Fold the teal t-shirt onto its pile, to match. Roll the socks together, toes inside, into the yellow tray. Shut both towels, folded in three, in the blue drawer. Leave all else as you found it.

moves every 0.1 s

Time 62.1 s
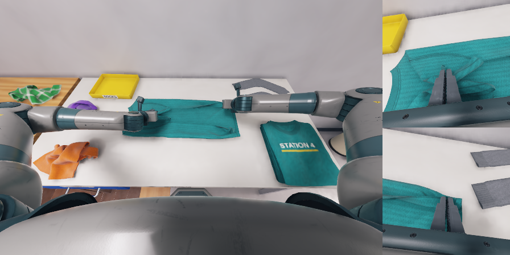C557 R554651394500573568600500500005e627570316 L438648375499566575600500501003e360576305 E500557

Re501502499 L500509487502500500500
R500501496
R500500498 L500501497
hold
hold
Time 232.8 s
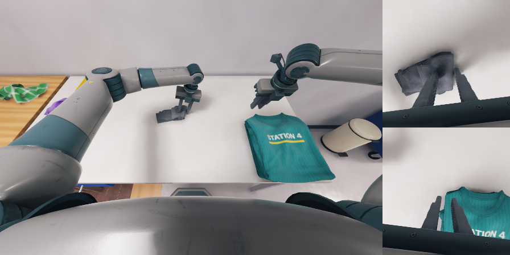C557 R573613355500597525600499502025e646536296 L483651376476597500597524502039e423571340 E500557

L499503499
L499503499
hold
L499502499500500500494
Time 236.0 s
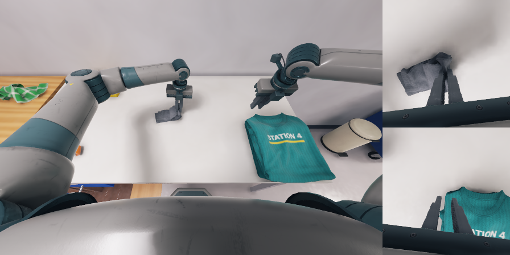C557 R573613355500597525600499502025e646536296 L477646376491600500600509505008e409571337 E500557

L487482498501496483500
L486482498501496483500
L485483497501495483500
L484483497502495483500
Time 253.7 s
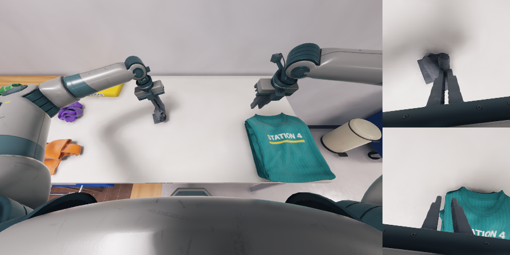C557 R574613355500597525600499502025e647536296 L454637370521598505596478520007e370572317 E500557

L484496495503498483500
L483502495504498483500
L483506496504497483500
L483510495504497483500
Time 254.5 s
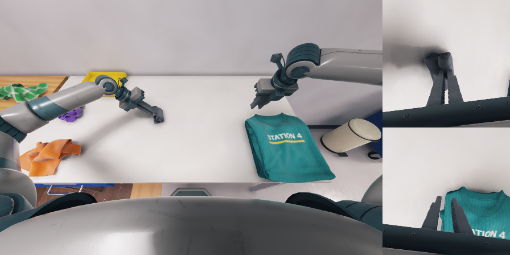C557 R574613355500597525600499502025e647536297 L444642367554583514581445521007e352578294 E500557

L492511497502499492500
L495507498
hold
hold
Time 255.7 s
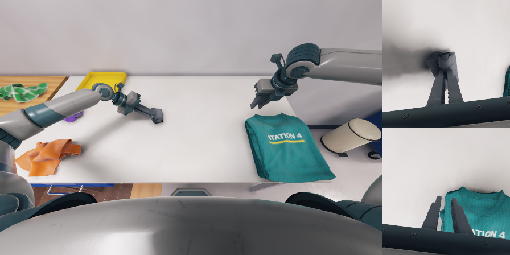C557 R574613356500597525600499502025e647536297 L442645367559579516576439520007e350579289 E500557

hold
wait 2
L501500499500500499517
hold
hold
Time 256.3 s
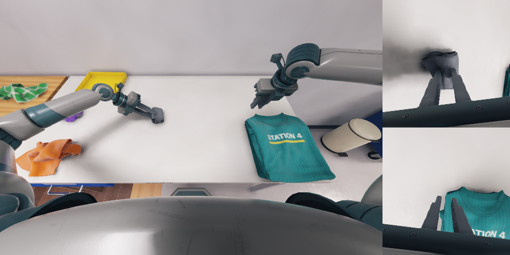C557 R574613356500597525600499502025e647536297 L442645366560579516576438520024e350580289 E500557

L500499500
hold
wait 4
L495493498500500501500
L491486497500500502500
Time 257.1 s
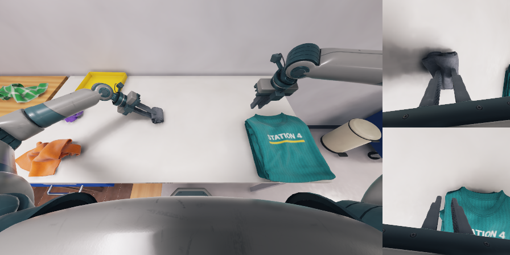C557 R574613355500597525600499502025e647536297 L441644367560579516576438521024e350579289 E500557

L487477496500500503500
L486473495500500505509
L490473496498500509500
L495475498496500514509
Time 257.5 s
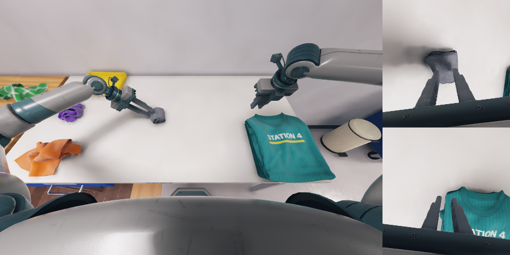C557 R574613356500597525600499502025e647536297 L437636366554583515580444521042e348575288 E500557

L502478499495500517500
L506481501495500519507
L509485502495500519500
L509488502495500520516
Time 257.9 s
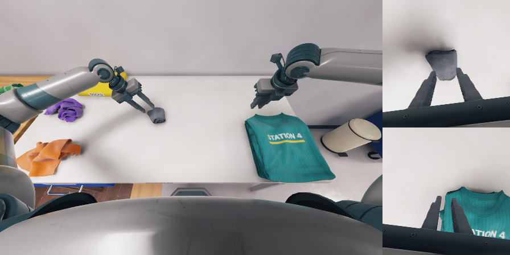C557 R574613356500597525600499502025e647536297 L439631366536593509590463524063e353570298 E500557

L510493502495500520500
L511497502495500520517
L513500502495500520500
L514501503496500519508e542491541
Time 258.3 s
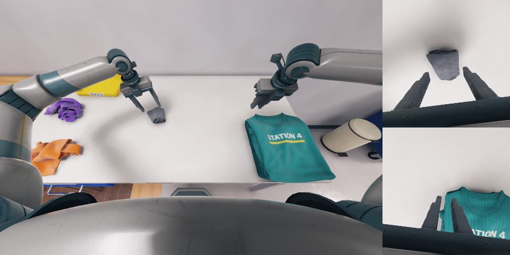C557 R574613355500597525600499502025e647536296 L443630367514599503596485526090e363567312 E500557

L514501503497500517500e538491535
L511501502497500513500
L507500500498500508500
hold
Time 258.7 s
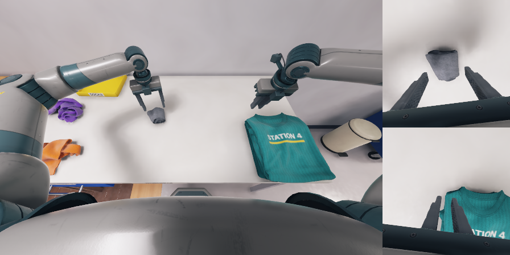C557 R573613355500597525600499502025e646536296 L446631368500600500597500526090e373565321 E500557

hold
hold
hold
hold
L500500498503500501500
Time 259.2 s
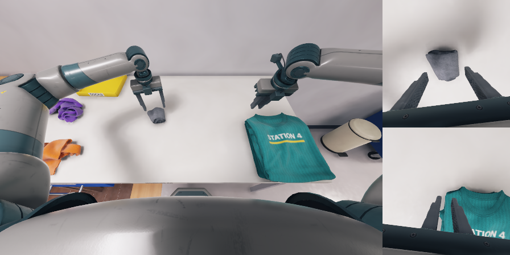C557 R574613355500597525600499502025e646536296 L446630368500600500597500526090e374564322 E500557

L500501497507499502506
L500504496512498504500
L500507495516497505500
L500510496518497505500
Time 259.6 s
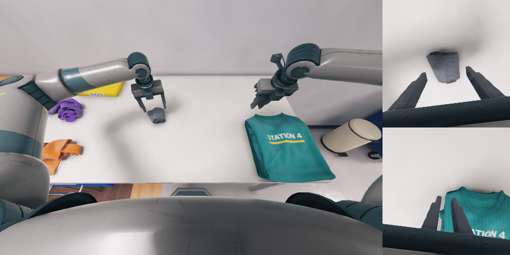C557 R574613355500597525600499502025e647536296 L446632367495599513596501528096e373565321 E500557

L500512497519497505508
L499514500518497505500
L499516501517497504500
L499519502513498503500
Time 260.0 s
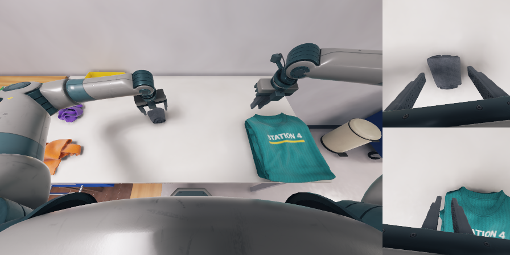C557 R574613355500597525600499502025e646536296 L446637367489594533595501532104e373570320 E500557

L498523502509499502500
L498527504e502515497
L497531505504500501500e504514498
L497529506503500501500e504514498
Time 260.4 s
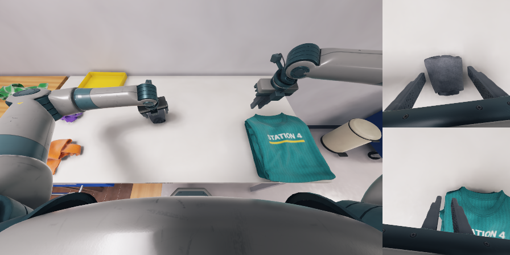C557 R574613355500597525600499502025e646536296 L446646369487591539595500532104e374575318 E500557

L498525505
L498516503
L499507502501500500500
L499502500
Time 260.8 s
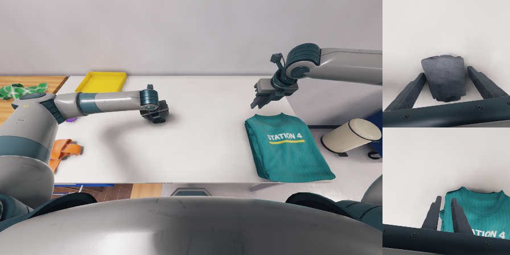C557 R574613355500597525600499502025e646536296 L445652370486591540595500532104e374578318 E500557

hold
hold
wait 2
L500499499
L500499499500500500497
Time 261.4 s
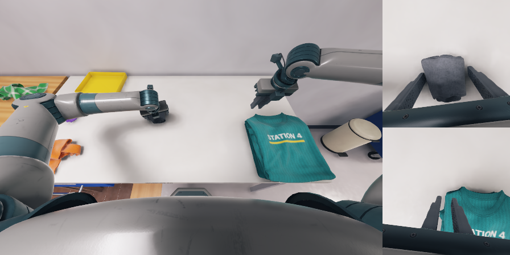C557 R574613355500597525600499502025e646536296 L445652370486591540595500532102e374578318 E500557

L500499499500500500496
hold
L500499499500500500497
hold
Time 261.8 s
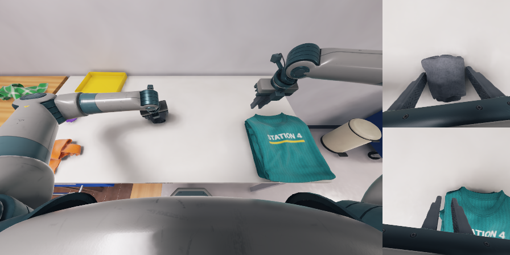C557 R574613355500597525600499502025e646536296 L445652370486591540595500532097e374578318 E500557

L499499499500500500497
hold
L499499499500500500497
hold
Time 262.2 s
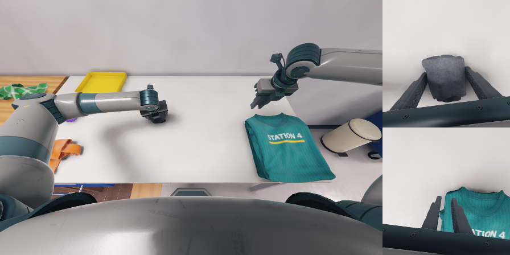C557 R574613355500597525600499502025e646536296 L445652370486591540595500532091e374578318 E500557

L500499499500500500497
hold
L500499499500500500497
hold
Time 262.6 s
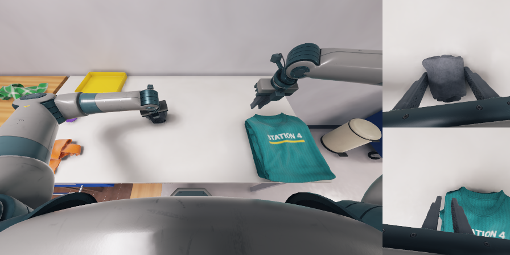C557 R574613355500597525600499502025e646536296 L445652370486591540595500532085e374578318 E500557

L500499499501500500497
hold
L500500499500500500497
hold
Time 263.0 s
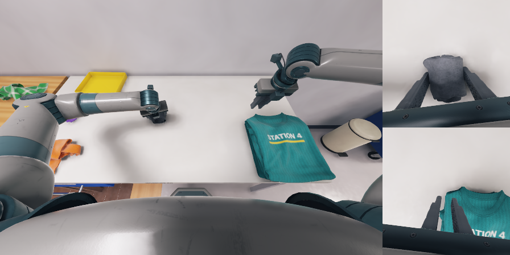C557 R574613355500597525600499502025e646536296 L445652370486591540595500532079e374578318 E500557

hold
hold
L499499499500500500497
L499499499500500500509
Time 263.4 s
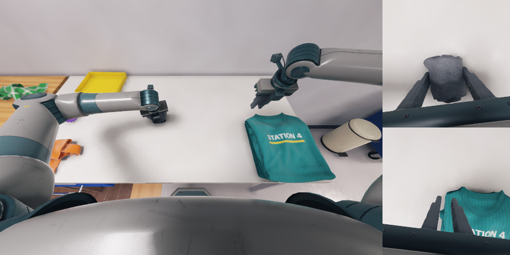C557 R574613355500597525600499502025e646536296 L445652370486591540595501532076e374578318 E500557

L499499499500500500497
hold
hold
L500499499501500500497
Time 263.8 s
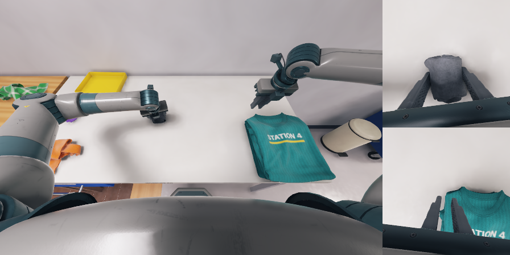C557 R574613355500597525600499502025e646536296 L445652370486591540595501532070e374578318 E500557

hold
L499499499500500500497
hold
L499499499500500500497
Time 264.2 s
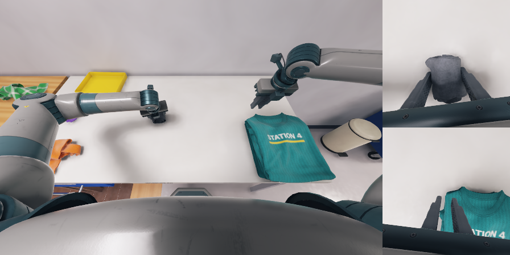C557 R574613355500597525600499502025e646536296 L445652370486591540595501532064e374578318 E500557

hold
L500499499500500500497
hold
hold
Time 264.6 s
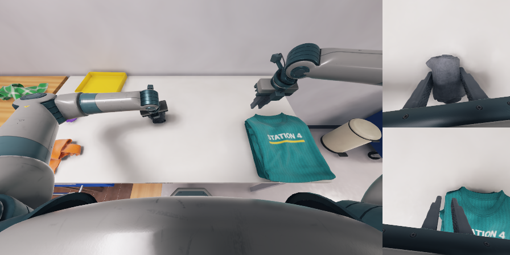C557 R574613355500597525600499502025e646536296 L445652370486591540595501532061e374578318 E500557

L500500499500500500497
hold
L499500499500500500497
hold
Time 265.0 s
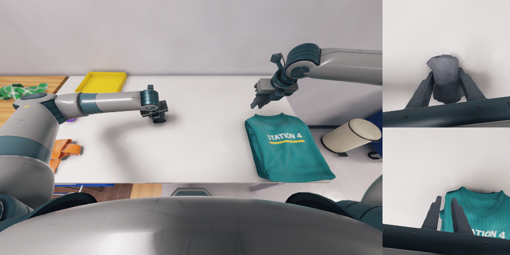C557 R574613355500597525600499502025e646536296 L445652370486591540595501532056e374578318 E500557

L499499499500500500497
hold
L500499499500500499497
hold
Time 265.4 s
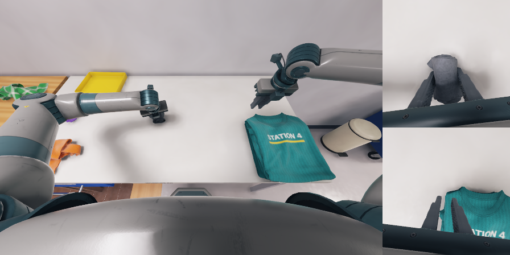C557 R574613355500597525600499502025e646536296 L445652370486591540595500532050e374578318 E500557

L500499499500500500497
hold
L500499500501500500497
hold
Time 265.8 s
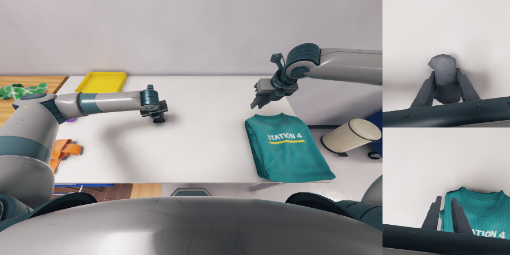C557 R574613355500597525600499502025e646536296 L445652370486591540595500532044e374578318 E500557

hold
L499499499500500500500
L499499499500500500497
L499499499500500500509
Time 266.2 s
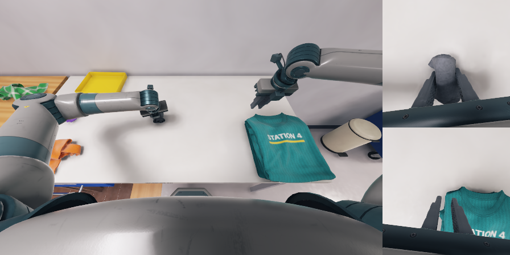C557 R574613355500597525600499502025e646536296 L445652370486590540595500532042e374579318 E500557

L499500499500500500497
hold
hold
L500499499500500500497
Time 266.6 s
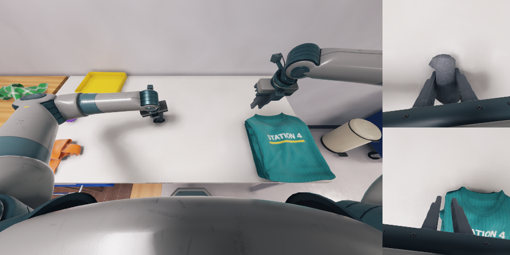C557 R574613355500597525600499502025e646536296 L445652370486591540595500532036e374579318 E500557

hold
L500499499500500500497
hold
L500500499500500500497
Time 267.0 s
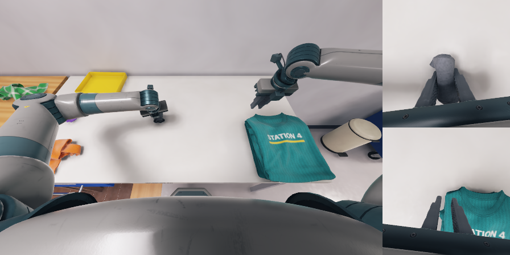C557 R574613355500597525600499502025e646536296 L445652370486591540595500532032e374579318 E500557

hold
hold
hold
L499499499
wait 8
L499500500500500500497
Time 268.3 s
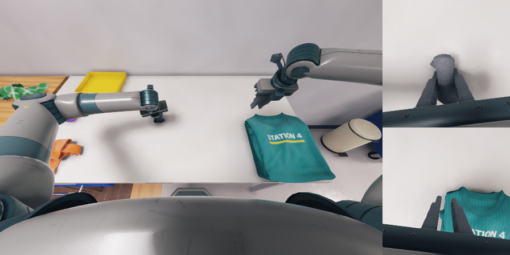C557 R574613355500597525600499502025e646536296 L445652370486591540595500532031e374579318 E500557

L499499500500500500496
hold
hold
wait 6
L499493499
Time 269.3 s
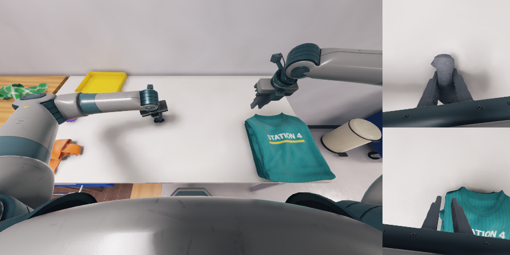C557 R574613355500597525600499502025e646536296 L445652370486591540595500532029e374578318 E500557

L499485499500501500500
L498473501500502499500
L497465502500503499500e493478502
L494462504500503500500
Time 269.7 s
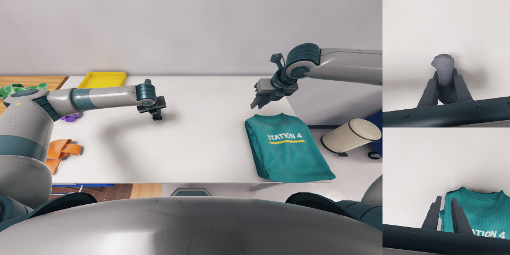C557 R574613355500597525600499502025e646536296 L444643371487591540595500530028e373575318 E500557

L493462505500504500500
L491465507500505500500
L488466511500505500500
L484468516500506500500
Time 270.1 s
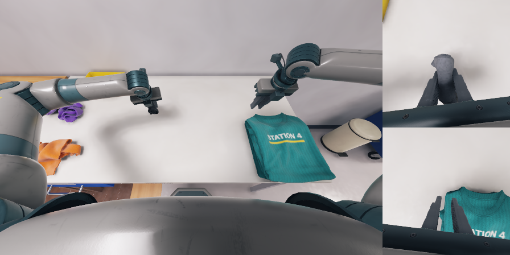C557 R574613355500597525600499502025e646536296 L441632374489591541597500525028e369567317 E500557

L481470520500506500500
L478472523500506500500
L476474525500506500500
L477479524501505500500e488484492
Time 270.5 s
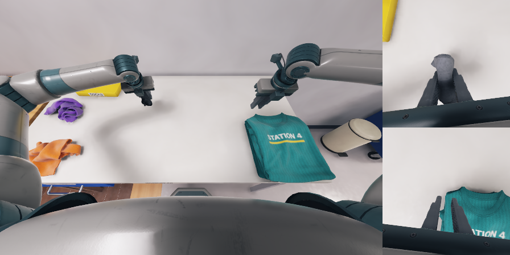C557 R574613355500597525600499502025e647536296 L434623381492591541598500518028e365561314 E500557

L481483520501504500500
L488490512501503500500
hold
hold
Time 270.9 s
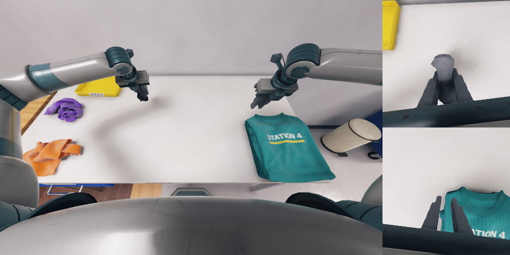C557 R574613355500597525600499502025e647536296 L430620386494591542599500515028e362558313 E500557

hold
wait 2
B500503500
B500510500
B500521500
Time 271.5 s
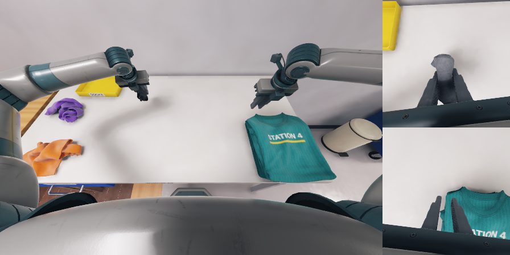C557 R573613355500597525600500502025e645536296 L430620386493590542599500515028e361558313 E500557

B499532500
L495500499 B499543501
B499551501
R498498499 B499558501
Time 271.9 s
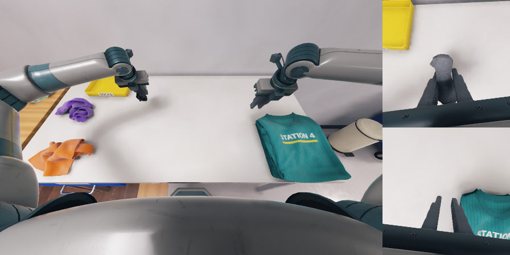C557 R573613355500597525600499502025e646536297 L430620386493590542599500516028e361558312 E500557

B499562500
B499565500
B499565501
B499565501
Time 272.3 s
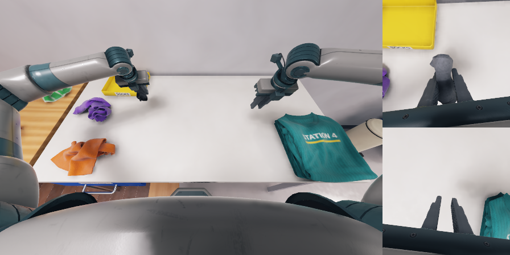C557 R574613355500597525600499502025e647536296 L430620386494590542599500515028e362558313 E500557

B499562501
B499557500
B499551501
B499543501
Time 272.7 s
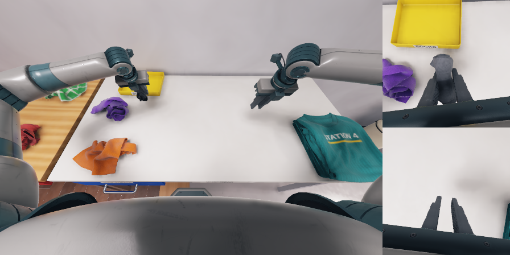C557 R574613355501597525600499502025e647536296 L431620386494590542599499515028e363558313 E500557

B499533500
B499522500
B500511500
hold
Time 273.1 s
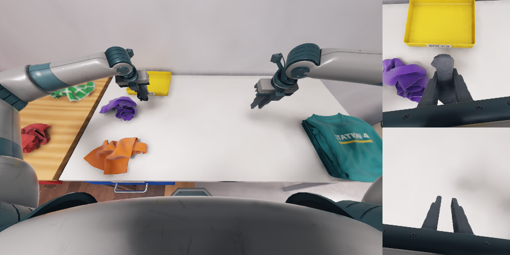C557 R574613355501597525600499502025e648536296 L431620386494590542599499515028e364558313 E500557

hold
hold
hold
hold
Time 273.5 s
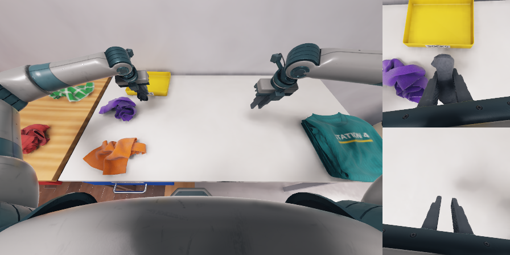C557 R573613355500597525600499502025e646536296 L430620386493590542599500515028e362558312 E500557

hold
hold
hold
hold
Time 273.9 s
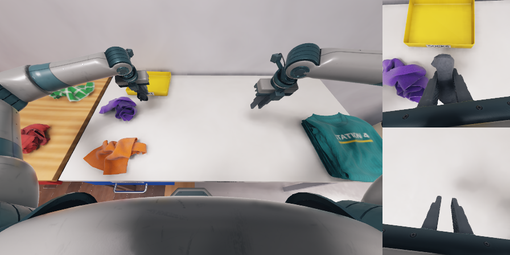C557 R574613355500597525600499502025e647536296 L430620386494590542599500515028e362558312 E500557

hold
hold
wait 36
L497499507
L494499516
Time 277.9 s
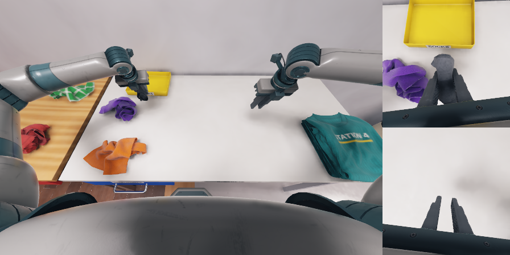C557 R574613355500597525600499502025e647536297 L430620387494590542599500515028e362558313 E500557

L491499529500501500500
L488500538
L486500543501501500500
L486501544501501500500
